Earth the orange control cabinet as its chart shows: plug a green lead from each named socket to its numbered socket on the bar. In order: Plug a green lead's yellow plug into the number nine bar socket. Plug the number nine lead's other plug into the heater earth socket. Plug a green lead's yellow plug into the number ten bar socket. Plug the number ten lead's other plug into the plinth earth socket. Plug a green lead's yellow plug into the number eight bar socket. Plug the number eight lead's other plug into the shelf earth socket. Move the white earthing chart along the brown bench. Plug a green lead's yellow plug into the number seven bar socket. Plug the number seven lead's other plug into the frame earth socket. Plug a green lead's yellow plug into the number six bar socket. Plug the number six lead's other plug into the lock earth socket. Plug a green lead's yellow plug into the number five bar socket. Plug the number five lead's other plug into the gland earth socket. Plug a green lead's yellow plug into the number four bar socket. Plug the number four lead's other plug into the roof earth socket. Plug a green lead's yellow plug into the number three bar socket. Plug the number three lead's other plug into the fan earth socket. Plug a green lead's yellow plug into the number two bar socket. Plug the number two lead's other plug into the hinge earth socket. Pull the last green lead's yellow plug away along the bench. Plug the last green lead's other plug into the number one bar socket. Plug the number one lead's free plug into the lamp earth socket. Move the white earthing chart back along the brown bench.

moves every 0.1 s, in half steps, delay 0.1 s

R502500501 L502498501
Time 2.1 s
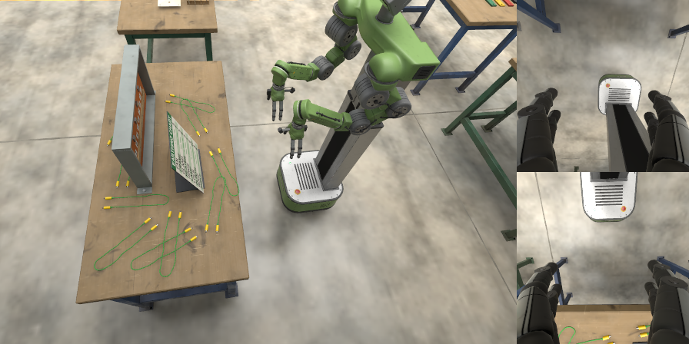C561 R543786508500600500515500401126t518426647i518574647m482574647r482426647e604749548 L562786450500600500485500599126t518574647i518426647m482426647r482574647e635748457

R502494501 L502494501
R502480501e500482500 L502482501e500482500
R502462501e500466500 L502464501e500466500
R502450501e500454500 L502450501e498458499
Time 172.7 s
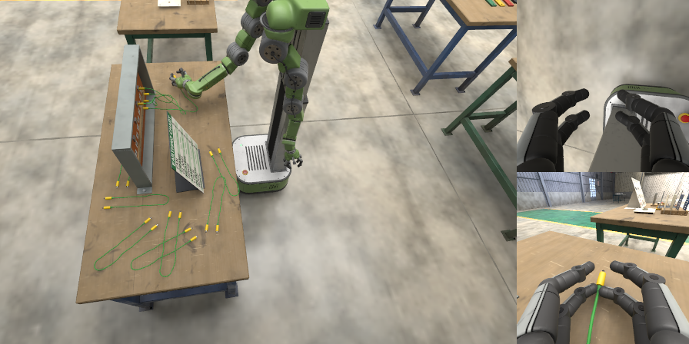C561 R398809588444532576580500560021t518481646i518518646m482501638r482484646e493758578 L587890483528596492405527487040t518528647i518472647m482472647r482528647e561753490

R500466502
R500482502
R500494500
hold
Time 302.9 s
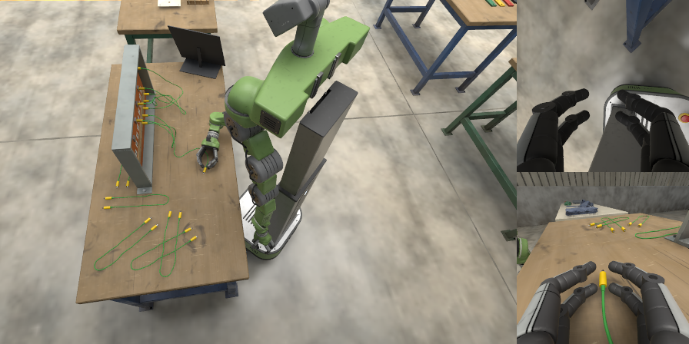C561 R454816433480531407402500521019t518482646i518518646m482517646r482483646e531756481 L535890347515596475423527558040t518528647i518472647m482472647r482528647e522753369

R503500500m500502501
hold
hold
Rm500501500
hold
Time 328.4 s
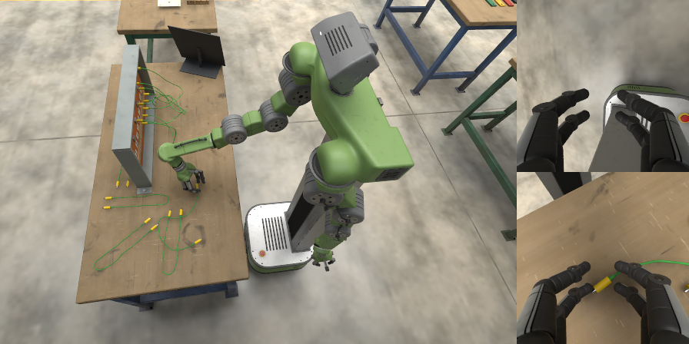C561 R448814404544588483462501408034t518475646i518525646m482525646r482475646e492733429 L617890329528596492405527488040t518528647i518472647m482472647r482528647e593753335

R502450500
R502454500
R502468500
hold
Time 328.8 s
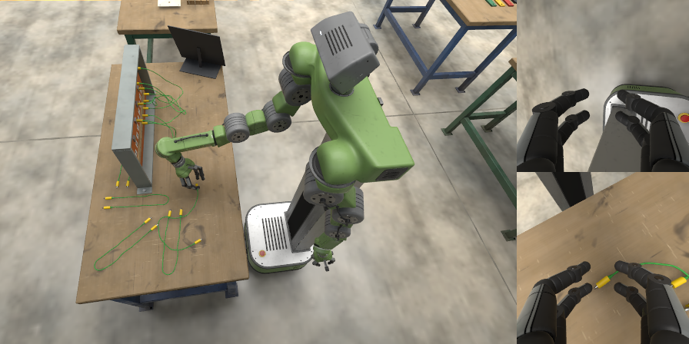C561 R448805404543588482462501408034t518475646i518525646m482525646r482475646e494731429 L617890329528596492405527488040t518528647i518472647m482472647r482528647e592753335

hold
hold
hold
B501504506
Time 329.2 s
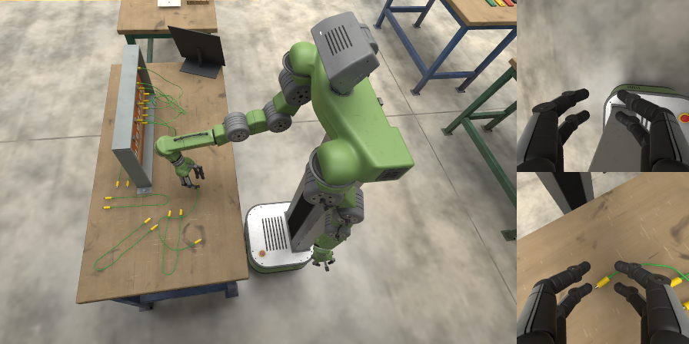C561 R448804404544588483462501408034t518475646i518525646m482525646r482475646e494730429 L617890329528596492405527488040t518528647i518472647m482472647r482528647e592753335

B501512521
B502522539
B502531553
B502536561
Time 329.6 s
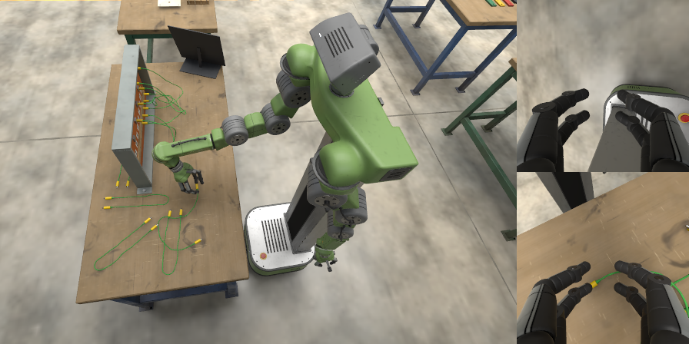C561 R447804389545588485469500405034t518475646i518525646m482525646r482475646e491730413 L622889327529595494406527480040t518528647i518472647m482472647r482528647e598753329

B502536561
B502531554
B502523540
B501512522
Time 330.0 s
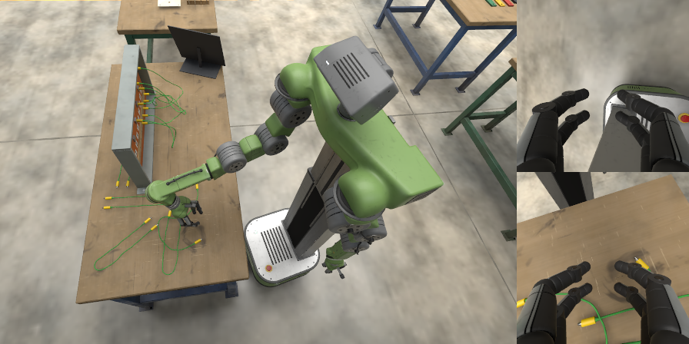C561 R452804351547588495486502401034t518475646i518525646m482525646r482475646e490730386 L634890321529596500410528465040t518528647i518472647m482472647r482528647e609753321

hold
hold
hold
hold
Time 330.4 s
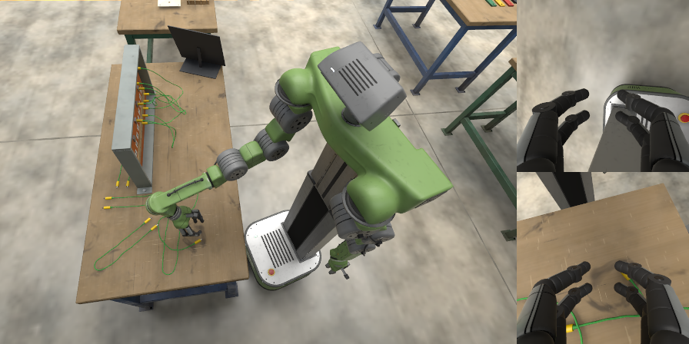C561 R452804349547588495488501401034t518475646i518525646m482525646r482475646e490730385 L635889322530596500411527463040t518528647i518472647m482472647r482528647e610753321

hold
hold
hold
hold
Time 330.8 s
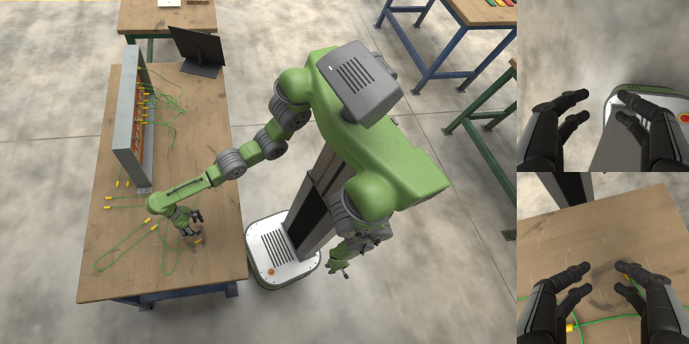C561 R452804347547588495488501401034t518475646i518525646m482525646r482475646e490730384 L635890321529596500411527463040t518528647i518472647m482472647r482528647e610753321

hold
R498496478489510500500
R496492446478522500500
R489486416468536500500
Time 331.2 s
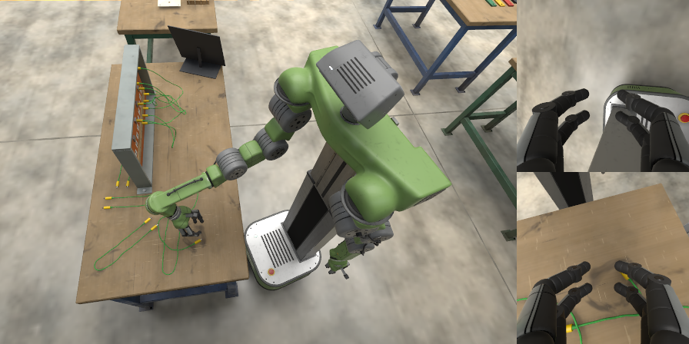C561 R452804344547588488483496402034t518475646i518525646m482525646r482475647e490731385 L635890321530596500411527463040t518528647i518472647m482472647r482528647e610753321

R481480395461546499500
R470476388458552498500
R463476391458554498500
R454474401460554498500
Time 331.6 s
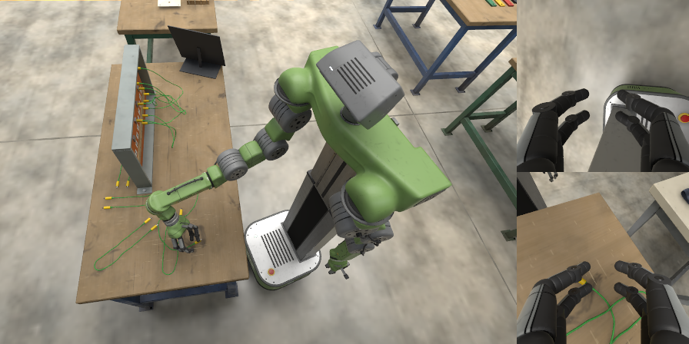C561 R447799321538579452452472417034t518475646i518525646m482525646r482475647e491733385 L635890321529596500411527463040t518528647i518472647m482472647r482528647e610753321

R447474409461556501500
R441478422463558500500
R436482435466560499500
R432484450470562500500
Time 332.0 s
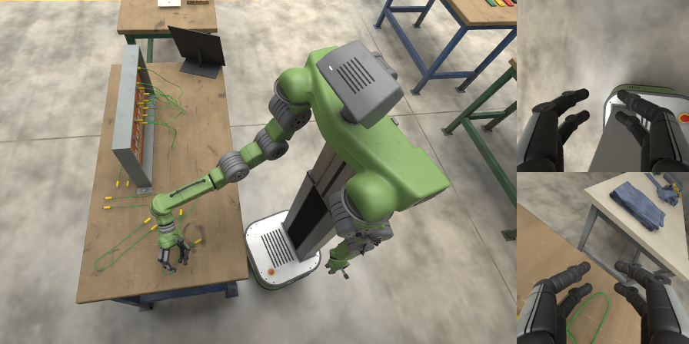C561 R434794302513562423425455452034t518475646i518525646m482525646r482475647e493738385 L635890321529596500411527463040t518528647i518472647m482472647r482528647e610753321

R428488464471564501500
R425494482473564502500
R425498497476564501500
R429506516480566502500
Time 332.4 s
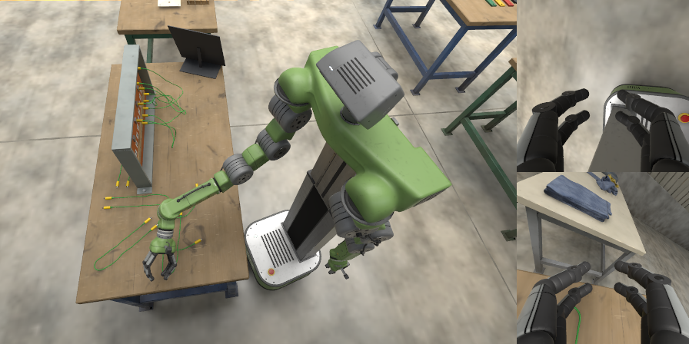C561 R417792295476546415413451498034t518475646i518525646m482525646r482475647e498742385 L635890321529596500411527463040t518528647i518472647m482472647r482528647e610753321

R429506529481568503500
R437510548483566504500
R442512561485566505500
R451516577485568505500
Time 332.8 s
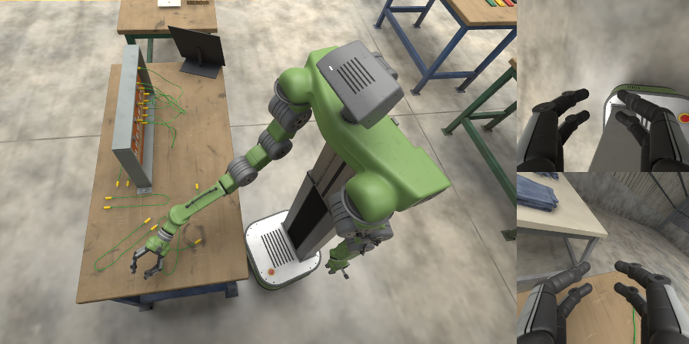C561 R402793302438535430423452543034t518475646i518525646m482525646r482475647e502745385 L635890321529596500411527463040t518528647i518472647m482472647r482528647e610753321

R460512587487568505500
R472512599487568505500e505470489
R482510607489568506500e511494494
R495514617490568504500e518510499
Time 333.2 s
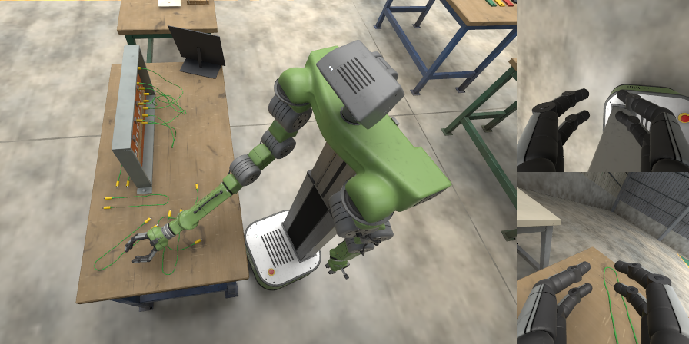C561 R393795322411528463454457578034t518475646i518525646m482525646r482475647e504741384 L635890321529596500411527463040t518528647i518472647m482472647r482528647e610753321

R506514622490568504500
R519508622489568506500
R531508623491566507500
R543506622490566509500
